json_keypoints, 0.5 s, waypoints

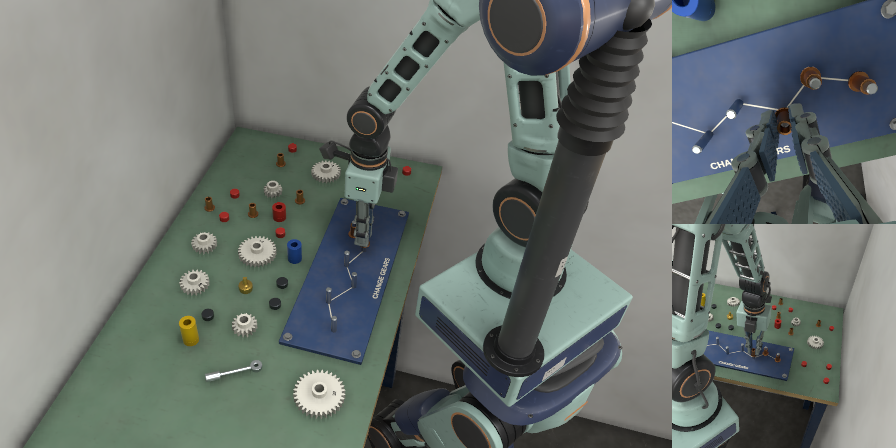R 310 110 60, 1 0 -100, 61 -79 1, 14. Camera -399 715 992, 57 -43 -70, -59 -81 2
{"arm": {"points": [309.0, 109.8, 179.6, 299.6, 123.1, 59.6, 320.3, 96.3, 59.7]}}

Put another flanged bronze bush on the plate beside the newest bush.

{"arm": {"points": [308.8, 108.9, 161.1, 303.4, 116.7, 41.1, 315.7, 100.8, 41.1]}}
